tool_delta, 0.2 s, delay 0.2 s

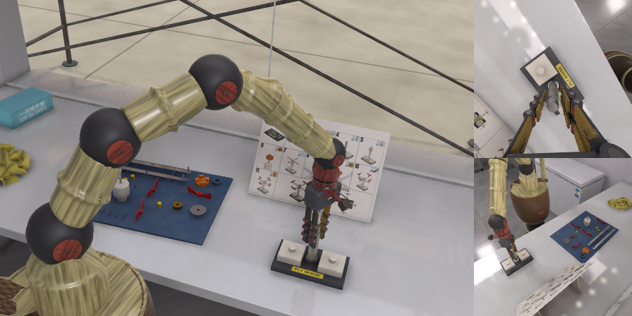R 264 972 1085, 1 100 1, -79 1 -62, 34. Base. Camera 1094, 2 55 83, 100 -4 0

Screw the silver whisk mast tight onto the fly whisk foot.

R499500500500500439478 B500500500
